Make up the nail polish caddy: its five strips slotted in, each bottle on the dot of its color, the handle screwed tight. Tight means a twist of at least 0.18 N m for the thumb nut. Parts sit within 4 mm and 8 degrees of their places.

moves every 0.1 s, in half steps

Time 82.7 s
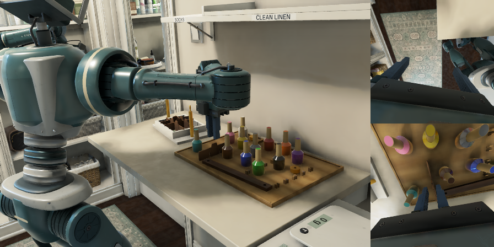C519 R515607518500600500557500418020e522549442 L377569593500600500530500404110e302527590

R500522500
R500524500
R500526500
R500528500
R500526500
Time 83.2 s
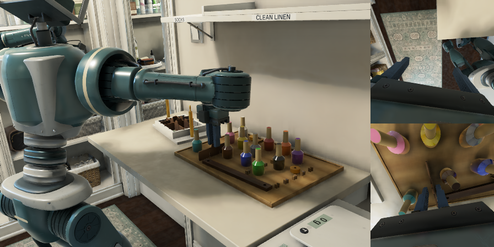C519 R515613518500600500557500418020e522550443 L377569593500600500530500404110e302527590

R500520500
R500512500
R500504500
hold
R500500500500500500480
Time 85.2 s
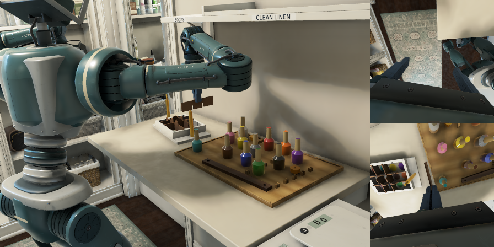C519 R503581546500600500551500414002e529546474 L377569593500600501530500404110e302527590

R457494597503508501500
R458504596502508499500
R460512590502506499500
R464530582503506501500
R467552576501506502500
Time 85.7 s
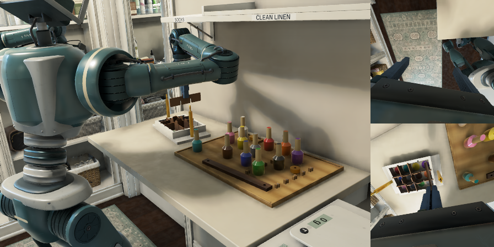C519 R493584568500600501546501411002e524547500 L377569593500600501530500404110e302527590

R475572560500504500500
R481582544502502499500e484526533
R491568523e492526513
R498546508e497522502
R498524501e501508497
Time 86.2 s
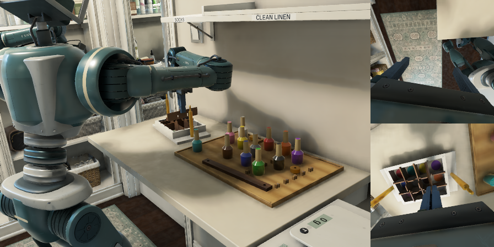C519 R489602578499600501544501410002e520553509 L377569593500600500530500404110e302527590

Re500502500
hold
R502498499
hold
hold
hold
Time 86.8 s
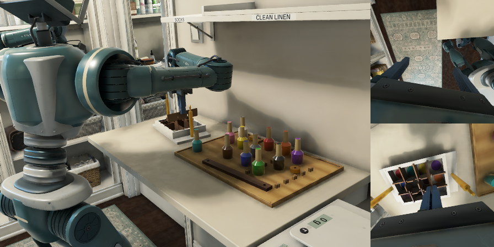C519 R489602578499600501544502410002e520554508 L377569593500600500530500404110e302527590

R500502500498502504500
R502506499495502511500
R501510497493502512500
R501512497496500508500
R500512500
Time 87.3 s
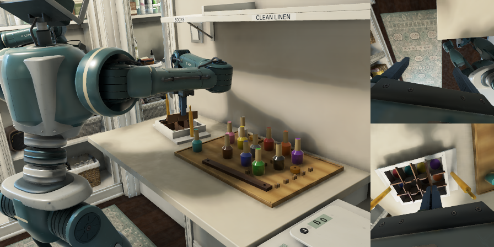C519 R489604577493600498543501410002e520555508 L377569593500600500530500404110e302527590

R500510500
R500512500
R500512500
R500512500
R500512500
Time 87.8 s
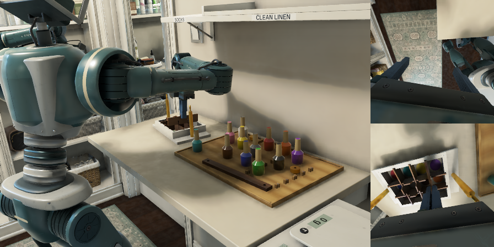C519 R489606578493600498543501410002e520556508 L377569593500600500530500404110e302527590

R500512500
R503510501
R504510502
R503512501
R500512500501500497500
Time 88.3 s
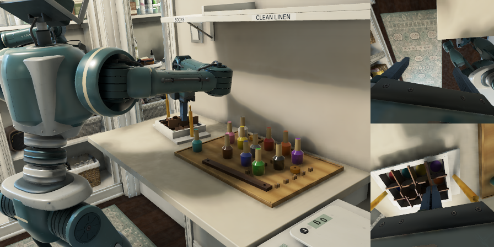C519 R489609578492600498543501410002e520558508 L377569593500600500530500404110e302527590

R497510499503500491500
R496510498507500488500
R497512499504500492500
R499514498
R500516500
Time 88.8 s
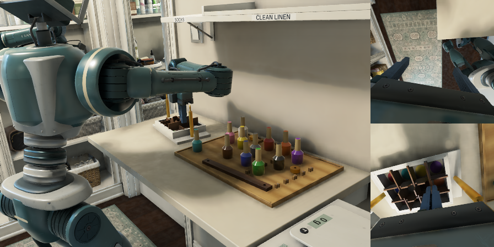C519 R489611578499600501543501410002e520558508 L377569593500600500530500404110e302527590

R500516500
R500516500
R497514499
R497514499
R497512499
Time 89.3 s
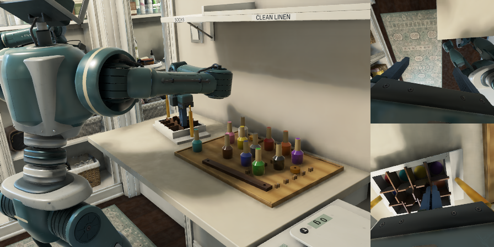C519 R489615578499600501543501410002e519559508 L377569593500600500530500404110e302527590

hold
R500500500
hold
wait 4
R500500500500500500516
R497500499
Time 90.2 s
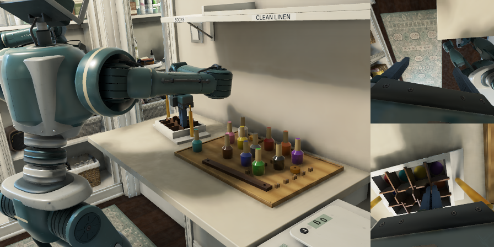C519 R489615578499600501543501410006e519560508 L377569593500600500530500404110e302527590

hold
R500500500
hold
R500488500
R500470500500500500516
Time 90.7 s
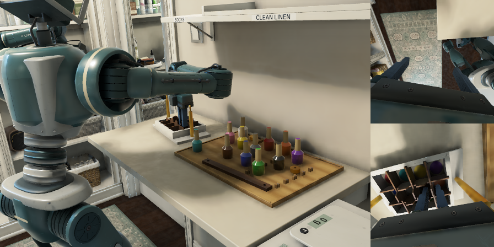C519 R488613578499600501543501410019e520559508 L377569593500600500530500404110e302527590

R504456499
R512454497
R533458492
R559462484
R580466472
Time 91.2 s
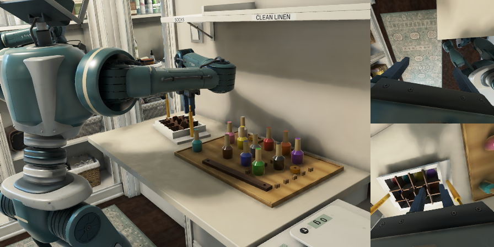C519 R498602575499600501543501410034e522554504 L377569593500600500530500404110e302527590

R588468462
R587472451
R585474440499500498500
R578480430
R571484423
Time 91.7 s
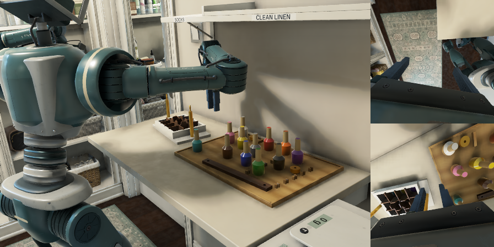C519 R518596561500600501544501410034e527551487 L377569593500600500530500404110e302527590

R562492420
R550500418
R534508436
R520512458
R508510480
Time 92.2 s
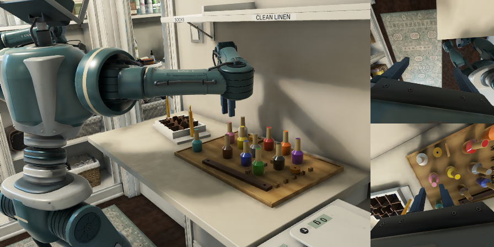C519 R530596543500600501544501410034e528550468 L377569593500600500530500405110e302527590

hold
hold
R500500500
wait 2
R500516500
R500530500
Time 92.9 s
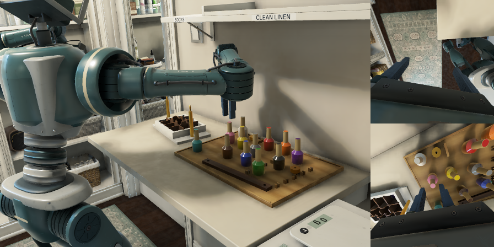C519 R530597543500600501544500410034e528551467 L377569593500600500530500404110e302527590

R500542500
R500544500
R500540500
R500532500
R500518500
